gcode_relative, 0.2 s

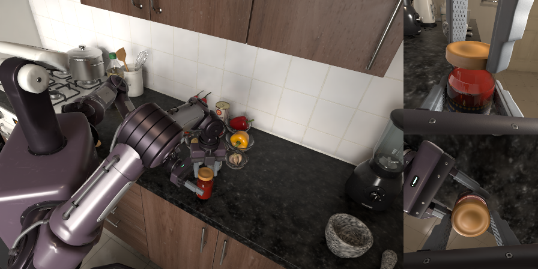R 469 89 138, 0 0 -100, 100 -9 0, 56. L 472 84 76, 69 -70 -17, -71 -70 0, 61. Camera 267 -521 792, 22 76 -61, 97 -23 6

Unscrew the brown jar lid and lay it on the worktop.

T1 G91 G1 X14.8 Y-14.3 Z7.2 A-0.1 B0.1 C-2.5 S46.6
T2 G91 G1 X-1.4 Y2.4 Z-0.4 A0.0 B0.0 C0.0 S50.9
